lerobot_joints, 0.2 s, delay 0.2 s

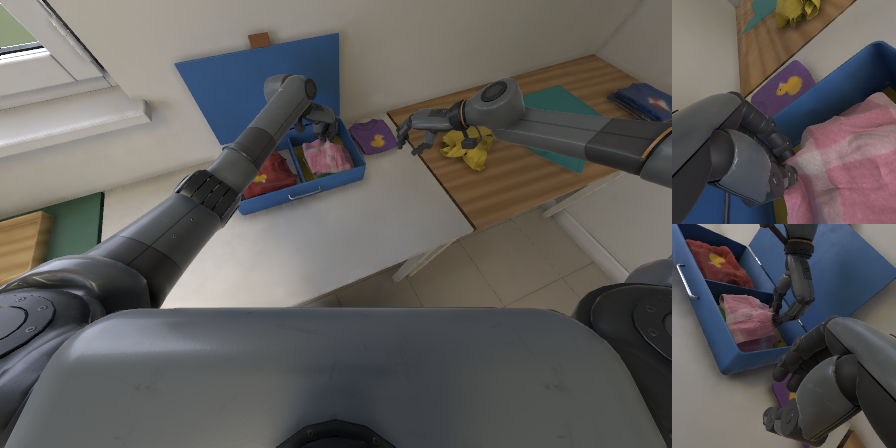R joints 63 77 -86 88 -35 32 108, 597 -208 164, 10 14 -98, 53 83 17, 26, tips 17 26 123, 25 68 125, 6 68 125, -14 68 121. L joints 53 13 -27 53 56 -62 -41, 717 35 86, 8 0 -100, -45 89 -3, 0, tips 18 -43 122, 24 -58 123, 6 -53 126, -13 -51 121. Torso joints 676. Base. Head 0 63. Camera 113 0 631, 45 0 -89, 0 -100 0
{"right_j1.pos": 63.3, "right_j2.pos": 77.4, "right_j3.pos": -86.2, "right_j4.pos": 88.3, "right_j5.pos": -34.9, "right_j6.pos": 31.7, "right_j7.pos": 107.8, "right_grip.pos": 27, "right_thumb_x.pos": 16.7, "right_thumb_y.pos": 25.6, "right_thumb_z.pos": 123.3, "right_index_x.pos": 25.5, "right_index_y.pos": 68.4, "right_index_z.pos": 124.9, "right_middle_x.pos": 5.6, "right_middle_y.pos": 68.2, "right_middle_z.pos": 124.5, "right_ring_x.pos": -14.5, "right_ring_y.pos": 68.0, "right_ring_z.pos": 120.6, "left_j1.pos": 53.0, "left_j2.pos": 12.6, "left_j3.pos": -27.4, "left_j4.pos": 53.3, "left_j5.pos": 56.2, "left_j6.pos": -62.0, "left_j7.pos": -41.2, "left_grip.pos": 0, "left_thumb_x.pos": 17.6, "left_thumb_y.pos": -43.4, "left_thumb_z.pos": 121.6, "left_index_x.pos": 24.5, "left_index_y.pos": -57.6, "left_index_z.pos": 123.0, "left_middle_x.pos": 5.6, "left_middle_y.pos": -52.6, "left_middle_z.pos": 126.0, "left_ring_x.pos": -12.9, "left_ring_y.pos": -50.8, "left_ring_z.pos": 121.3, "t1.pos": 676.3, "forward.pos": 0.0, "left.pos": 0.0, "turn_left.pos": 0.0, "pan.pos": -0.1, "tilt.pos": 63.0}

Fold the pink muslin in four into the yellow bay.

{"right_j1.pos": 63.3, "right_j2.pos": 77.4, "right_j3.pos": -86.2, "right_j4.pos": 88.3, "right_j5.pos": -34.9, "right_j6.pos": 31.7, "right_j7.pos": 107.8, "right_grip.pos": 27, "right_thumb_x.pos": 16.6, "right_thumb_y.pos": 25.8, "right_thumb_z.pos": 123.2, "right_index_x.pos": 25.0, "right_index_y.pos": 68.4, "right_index_z.pos": 124.9, "right_middle_x.pos": 5.6, "right_middle_y.pos": 68.8, "right_middle_z.pos": 124.1, "right_ring_x.pos": -14.6, "right_ring_y.pos": 68.0, "right_ring_z.pos": 120.6, "left_j1.pos": 53.0, "left_j2.pos": 12.7, "left_j3.pos": -27.4, "left_j4.pos": 54.0, "left_j5.pos": 56.1, "left_j6.pos": -62.6, "left_j7.pos": -40.7, "left_grip.pos": 0, "left_thumb_x.pos": 20.6, "left_thumb_y.pos": -67.5, "left_thumb_z.pos": 109.4, "left_index_x.pos": 23.5, "left_index_y.pos": -46.1, "left_index_z.pos": 118.9, "left_middle_x.pos": 5.6, "left_middle_y.pos": -40.5, "left_middle_z.pos": 119.3, "left_ring_x.pos": -13.0, "left_ring_y.pos": -50.7, "left_ring_z.pos": 121.3, "t1.pos": 676.3, "forward.pos": 0.0, "left.pos": 0.0, "turn_left.pos": 0.0, "pan.pos": -0.1, "tilt.pos": 63.0}
